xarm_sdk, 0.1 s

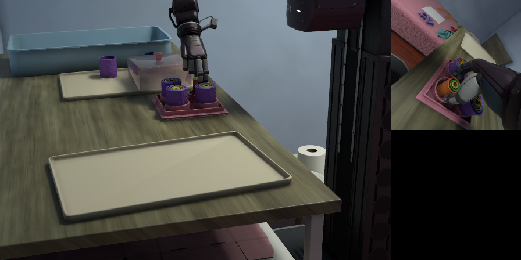R 374 -23 66, -1 1 -100, 3 100 1, 46, tips 13 10 105, 20 68 105, 5 69 105, -8 34 52, -18 33 47. Base. Camera 749 1438 475, -23 -91 -34, -97 25 -2
arm.set_servo_cartesian([374.1, -22.5, 66.2, 179.6, -0.3, 178.0])
arm.set_gripper_position(490)
arm.move_thumb(12.6, 9.5, 104.8)
arm.move_index(20.0, 68.3, 105.1)
arm.move_middle(5.1, 69.0, 105.5)
arm.move_ring(-8.3, 34.3, 51.7)
arm.move_little(-18.1, 33.5, 47.3)
base.move(0.0, 0.0, 0.0)

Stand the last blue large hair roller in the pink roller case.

arm.set_servo_cartesian([374.5, -22.1, 68.0, 179.6, -0.3, 178.0])
arm.set_gripper_position(564)
arm.move_thumb(12.6, 4.5, 104.7)
arm.move_index(20.0, 74.2, 105.1)
arm.move_middle(5.2, 74.0, 105.5)
arm.move_ring(-8.3, 32.5, 53.8)
arm.move_little(-18.1, 33.5, 48.3)
base.move(-0.1, 0.0, 0.0)
